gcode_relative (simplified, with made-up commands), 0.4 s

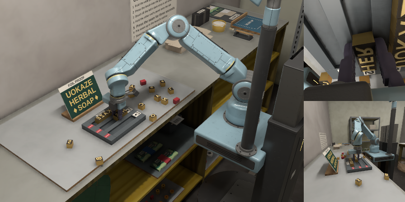R 442 416 53, 0 -1 -100, 100 0 0, 26. Camera -496 1366 1064, 51 -64 -57, -78 -62 0

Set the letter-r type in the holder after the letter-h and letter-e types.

G91 G1 X-0.5 Y0.3 Z-2.1 A0.0 B0.0 C0.0 S0.5
